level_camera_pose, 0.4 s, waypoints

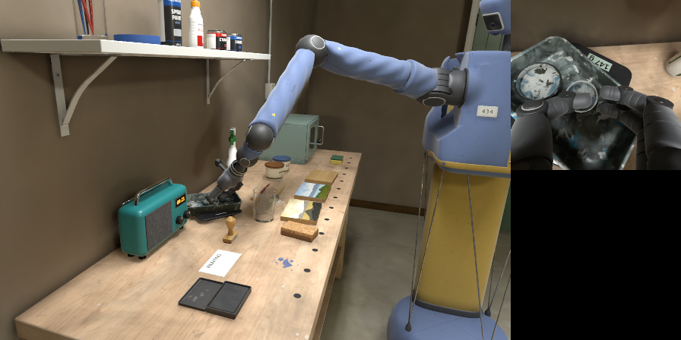R -140 504 1291, -45 76 46, 58 -13 80, 11, tips 0 -18 159, 15 15 159, -15 17 160. Camera 547, 1 29 96, 100 -2 0
R465626573455576546558487580011t500500500i500500500m500500500

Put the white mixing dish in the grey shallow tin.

R465626573455576546558487580012t500499500i500501499
